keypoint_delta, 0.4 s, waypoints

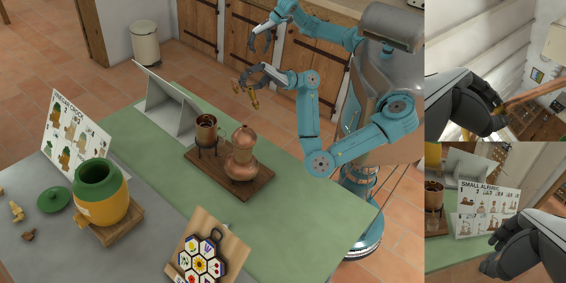R 210 834 1410, -2 96 -26, -100 -1 5, 28, tips 15 25 124, 22 69 125, 4 68 125. L 104 688 950, -86 37 -35, 40 92 -1, 13, tips 15 -32 123, 21 -62 125, 4 -60 124. Base. Camera 1184, 0 71 71, 100 0 0

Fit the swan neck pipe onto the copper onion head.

R500500500505500499496500500t500500500m500500500 L459619588516416426536438428t503479492i499517494m500505498 B500500500
